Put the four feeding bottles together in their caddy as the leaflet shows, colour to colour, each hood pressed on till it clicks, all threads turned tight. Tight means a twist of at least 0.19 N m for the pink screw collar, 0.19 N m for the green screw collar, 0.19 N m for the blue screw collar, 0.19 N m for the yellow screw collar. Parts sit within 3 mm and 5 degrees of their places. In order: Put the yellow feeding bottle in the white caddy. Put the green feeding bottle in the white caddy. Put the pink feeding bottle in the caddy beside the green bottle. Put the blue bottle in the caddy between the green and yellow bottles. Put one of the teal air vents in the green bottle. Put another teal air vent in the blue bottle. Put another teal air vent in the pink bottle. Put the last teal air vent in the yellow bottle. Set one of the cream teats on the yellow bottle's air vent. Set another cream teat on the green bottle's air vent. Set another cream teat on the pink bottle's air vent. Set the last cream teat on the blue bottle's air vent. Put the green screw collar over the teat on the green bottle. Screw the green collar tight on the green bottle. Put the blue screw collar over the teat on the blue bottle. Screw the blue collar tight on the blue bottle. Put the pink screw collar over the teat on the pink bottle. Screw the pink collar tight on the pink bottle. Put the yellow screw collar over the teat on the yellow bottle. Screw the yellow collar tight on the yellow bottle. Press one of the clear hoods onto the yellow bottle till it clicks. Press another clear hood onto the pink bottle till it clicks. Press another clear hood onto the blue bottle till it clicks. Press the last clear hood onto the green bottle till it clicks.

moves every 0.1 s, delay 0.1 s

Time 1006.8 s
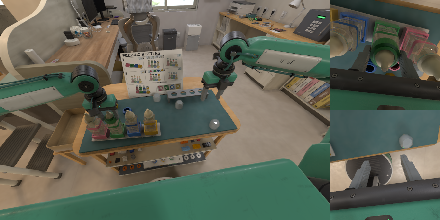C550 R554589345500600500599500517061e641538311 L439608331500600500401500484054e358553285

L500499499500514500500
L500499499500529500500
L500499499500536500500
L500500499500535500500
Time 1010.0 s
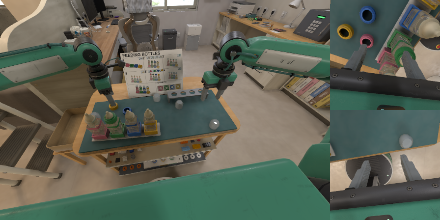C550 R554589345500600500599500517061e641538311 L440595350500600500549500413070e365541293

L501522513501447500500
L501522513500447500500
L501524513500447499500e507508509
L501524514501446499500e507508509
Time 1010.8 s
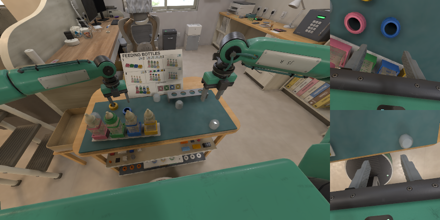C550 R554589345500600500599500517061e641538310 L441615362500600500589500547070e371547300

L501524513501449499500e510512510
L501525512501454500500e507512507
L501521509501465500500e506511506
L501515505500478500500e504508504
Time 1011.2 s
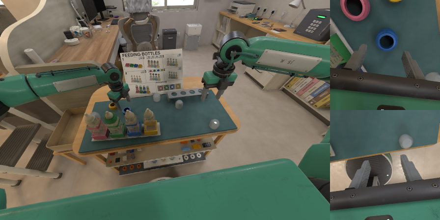C550 R554589345500600500599500517061e641539310 L442625367500600500537500593070e375552304

L500509501500489500500
hold
hold
hold
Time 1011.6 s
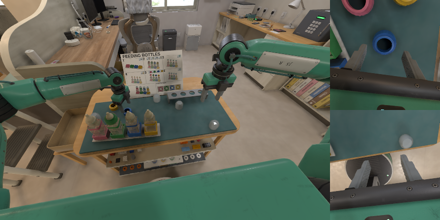C550 R554590345500600500599500517061e641539310 L442630368500600500524500597070e376555305

hold
hold
L499499499
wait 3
L499512499
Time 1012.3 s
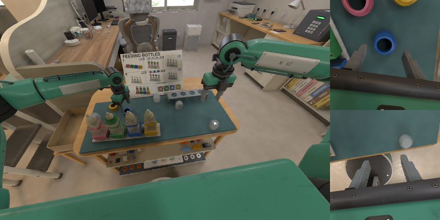C550 R554590345500600500599500517061e641539310 L442630368500600500524500597070e376555305

L499524498
L499530498
L500525499
L500515499
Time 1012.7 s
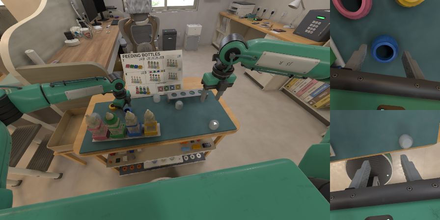C550 R554590345500600500599500517061e641539310 L442639368500600500524500597070e376559305

L500505499501500499481
hold
hold
hold
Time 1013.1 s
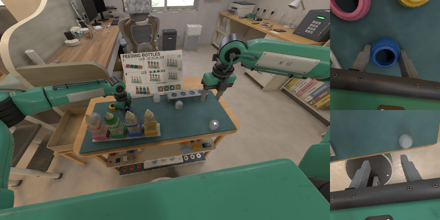C550 R554590345500600500599500517061e641539310 L442642368500600500524499597054e376562305

L500497499
L500487499
L500475497e499486500
L504461491e496480498
Re500500501 L508451484500499501500e496475496
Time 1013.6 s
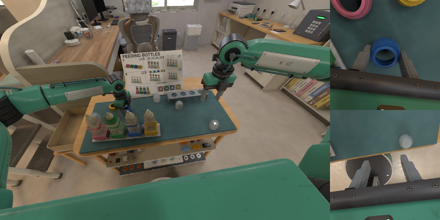C550 R554590345500600500599500517061e641539310 L442637367501600500524499597054e376559304

L511446478e495475495
L513443475500498500500e497473495
L514443473e497473494
L514444472499498500500e499475495
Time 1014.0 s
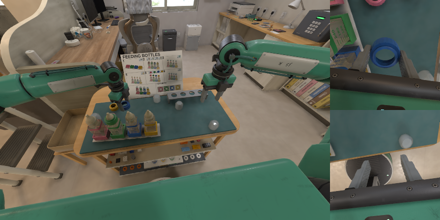C550 R554591345500600500599500517061e641539310 L446616360500600501522499597054e373549302

L515445470499498500500e502472496
L517451467499498500500
L520468462499497500500
L522487459499497500500
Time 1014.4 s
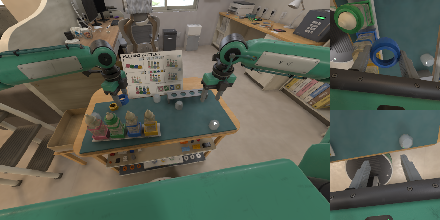C550 R554590345500600500599500517061e641539311 L453593348500600501520499598054e373537299

L519501465500498500500
L513506476500498500500
L506505488
hold
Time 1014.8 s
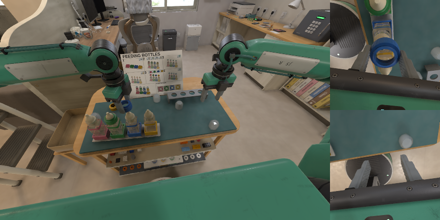C550 R554590345500600500599500517061e641539311 L461591334500600501516499599054e374534300

hold
hold
L500513499
L501525499
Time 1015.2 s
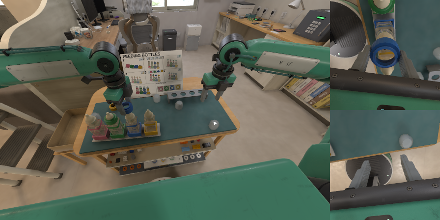C550 R554590345500600500599500517061e641539311 L461592333500600501516499599054e374535300

L501530499
L500525499e500512503
L500518499e500507502
L500509499
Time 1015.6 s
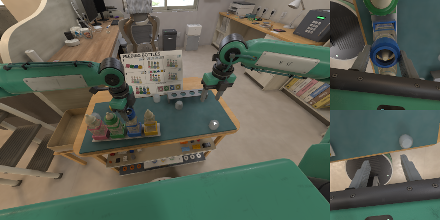C550 R554590345500600500599500517061e641539310 L462604333500600500516500599054e374540302

L500506499
L499506499
L499504499
hold
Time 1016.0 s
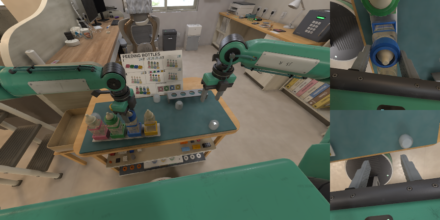C550 R554591345500600500599500517061e641539311 L462607333500600501516499599055e374541302

hold
L499502499499524500500
L499502499499548500500
L500501499499559500500e500505501
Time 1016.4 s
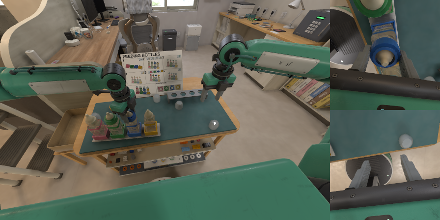C550 R554591345500600500599500517061e641539311 L462607333500600500537500593054e374542302

L500500499500560500500
L500500499501560500500
L500500500501559500500e499504500
L500500500500560500500
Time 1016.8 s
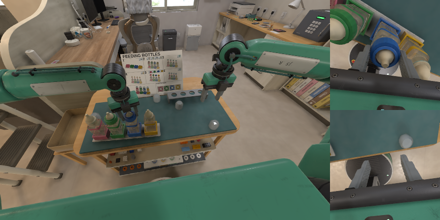C550 R554590345500600500599500517061e641539311 L461607333500600500595500533054e374544302

L500500500500560500500
L500500499500560499500e500505500
L500500499500560499500
L501500499500559499500e499504500
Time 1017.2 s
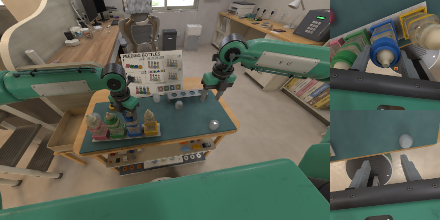C550 R554590345500600500599500517061e641539311 L461607333500600500586500449054e374546302

L501500499500560500500
L501500499500559500500e501502501
L500500499500560500500
L500500499500559499500
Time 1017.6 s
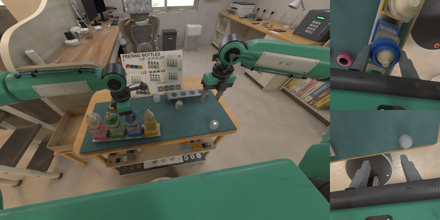C550 R554590345500600500599500517061e641539311 L462607333500600500517500402054e374547303

L500500499500560500500e499503500
L500500499500559500500
L500500499500560500500
L500500499500560500500e501504501
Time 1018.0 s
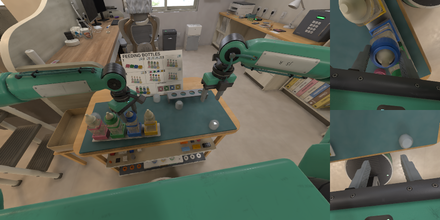C550 R554590345500600500599500517061e641539311 L462607333500600499436499423054e374548303

L500500499501559499500
L500500499501560499500e499501499
L500500500500560499500
L501500500500559500500
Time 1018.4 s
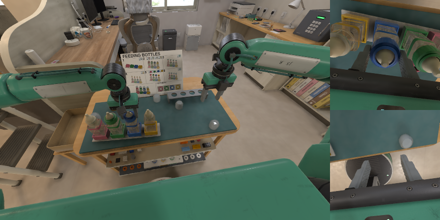C550 R554590345500600500599500517061e641539311 L461607333500600500400500499054e374549303

L501500499500560500500
L500500499500559499500e498504499
L500500499500552499510
L500500499500512499509
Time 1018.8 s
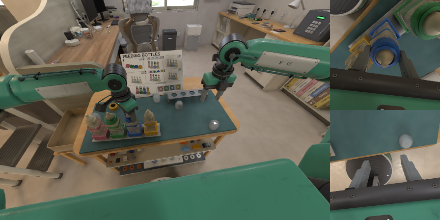C550 R554591345500600500599500517061e641539311 L462608333499600500433500575054e374550303

L500499499500466499500e499498499
L499499499500443499500
L499499499501439500500
L500499499500439500500
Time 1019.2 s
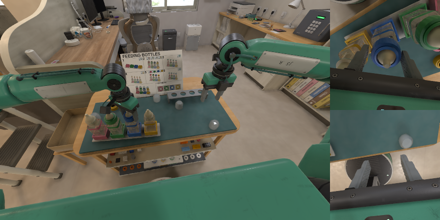C550 R554590345500600500599500517061e641539311 L462608333500600500407500538063e373549303

L500499499500439500500e501498501
L499499499500439500500
L500499499501439500500e500496500
L500500499501439500500
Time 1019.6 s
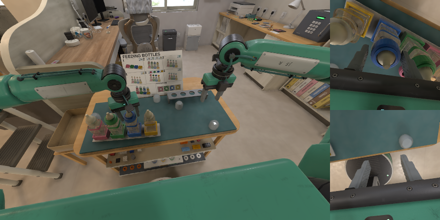C550 R554591345500600500599500517061e641539311 L462608333500600500412500452063e374550303

L500499499500439500500e500496500
L500499499500439499500
L500499499500439499500
L499500499500439500500e500497500
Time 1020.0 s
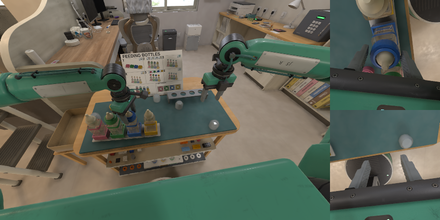C550 R554590345500600500599500517061e641539311 L462608333500600500482500402063e374548303

L499500499500439500500
L500499499500439500500
L500499499500439499500e501497500
L500499499500439499500
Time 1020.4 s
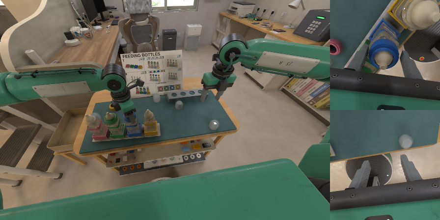C550 R554590345500600500599500517061e641539311 L462608333500600500565500424063e374547303

L499499499500439500500
L499499499500438500500
L500499499500439500500e500495500
L500499499500439500500
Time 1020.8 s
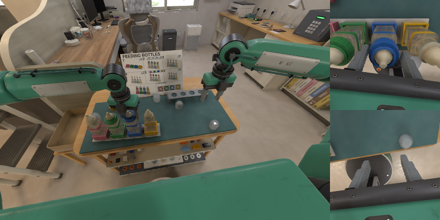C550 R554590345500600500599500517061e641539311 L462608333500600500600500503063e374546302

L500500499500438500500
L499500499501438500500
L499499499501439500500e499495499
L499499499501439499500
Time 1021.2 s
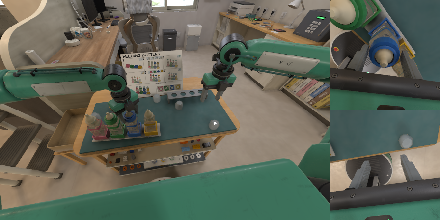C550 R554591345500600500599500517061e641539311 L462608333500600500561500579063e374544303

L500499499500447499488
L500500499500488500500
L500499499500533500500e501501501
L500499499500556500500
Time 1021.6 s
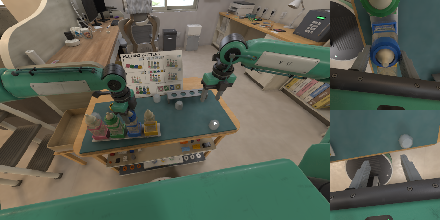C550 R554590345500600500599500517061e641539311 L462608333500600500523500597055e374543302

L500500499500561500500
L500500500500562500500e501504501
L500500500500562500500
L500500500500562500500
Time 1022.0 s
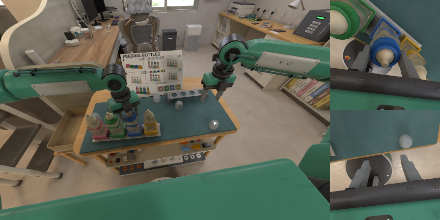C549 R554590345500600500599500517061e641538311 L462608333500600500590500545055e374544303

L500500499501561499500e498504499
L500500499500562499500
L500500499500562499500
L501500499500562500500e501503501
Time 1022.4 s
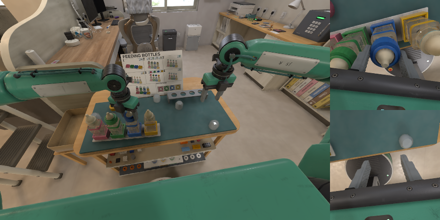C550 R554591345500600500599500517061e641539311 L461608333500600500591500458055e374546302

L501500499500561500500
L501500499500562500500
L500500499500561500500e501504501
L499500499500561500500
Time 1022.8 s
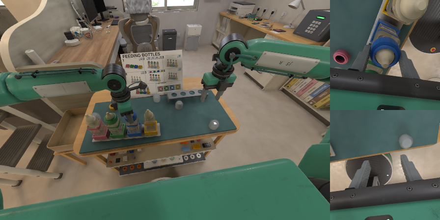C550 R554590345500600500599500517061e641539311 L462608333500600500524500403055e374547303

L499500499500561500500
L500500499501561500500e500502500
L500500499501561500500
L500500499501562500500
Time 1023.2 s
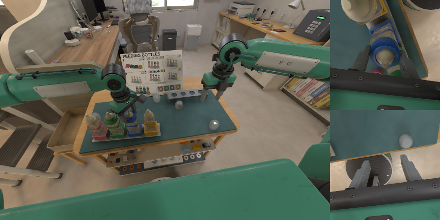C550 R554590345500600500599500517061e641538311 L462608333500600500440500420055e374548303

L500500500500561500500e501502501
L500500500500561500500
L500500499500561499500
L500500499500562499500e498503499
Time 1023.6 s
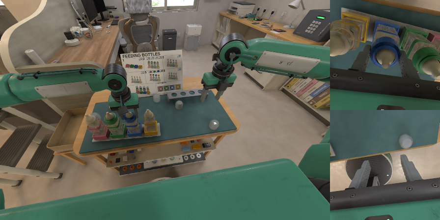C550 R554590345500600500599500517061e641539311 L461608333499600500400499495055e374549303

L500500499500562499500
L500500499500561499500
L500500499500556500500e499504500
L500499499500537500500
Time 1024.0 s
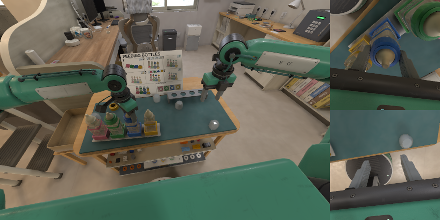C550 R554590345500600500599500517061e641539311 L461608333500600500433500574055e374550303

hold
hold
hold
L500499499500476499510
